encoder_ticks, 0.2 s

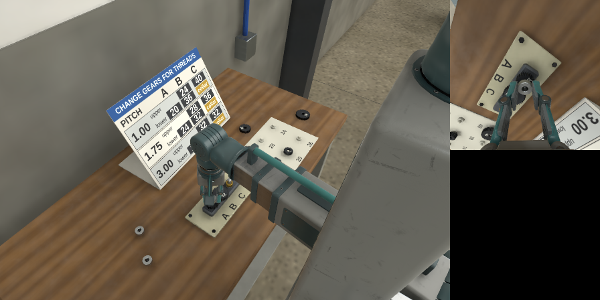R joints -82 89 35 41 0 -89 -135, 125 530 72, 0 0 -100, -60 80 0, 25. Torso joints 680. Camera -281 200 833, 56 39 -73, 58 -82 1
1115,3059,35,41,2049,1037,509,25,680

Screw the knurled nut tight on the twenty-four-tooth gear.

1115,3058,35,41,2049,1038,954,15,680
